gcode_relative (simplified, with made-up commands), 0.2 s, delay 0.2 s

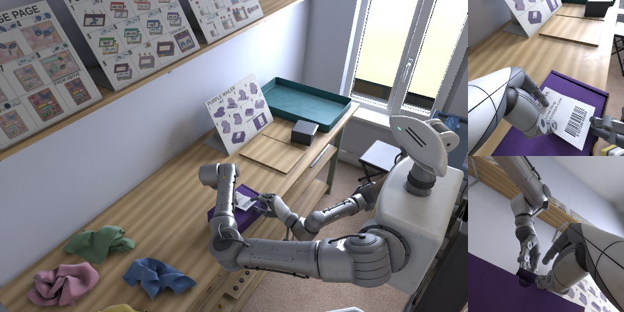R 578 -35 97, 95 6 -31, 31 -6 95, 13, tips 15 29 135, 17 68 135, 7 47 80, -11 43 71. L 666 -24 86, -46 -13 -88, -68 70 25, 16, tips 15 -28 135, 16 -73 135, 7 -47 80, -11 -44 71. Base. Camera 36 859 1172, 46 -64 -62, -82 -58 -1

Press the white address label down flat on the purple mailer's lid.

T1 G91 G1 X-2.0 Y0.4 Z0.1 A0.0 B0.0 C0.0 S15.1
T1 M100 (thumb) 0.0 1.0 -0.1
T2 G91 G1 X0.0 Y0.0 Z0.0 A0.0 B0.0 C0.0 S30.5
